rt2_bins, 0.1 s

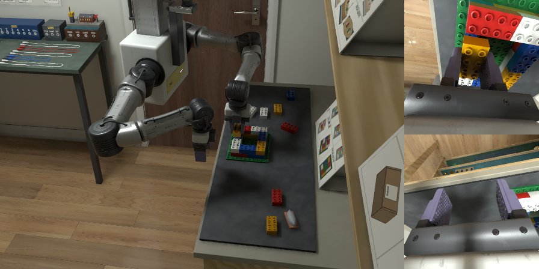R 360 -422 105, 0 0 -100, -16 99 0, 70. L 431 -213 81, 0 0 -100, 99 16 0, 30. Base. Camera 829 -1657 1119, -29 76 -58, 94 33 -3

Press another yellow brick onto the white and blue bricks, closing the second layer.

0 128 128 128 128 128 128 64 128 128 128 128 128 128 197 128 128 128
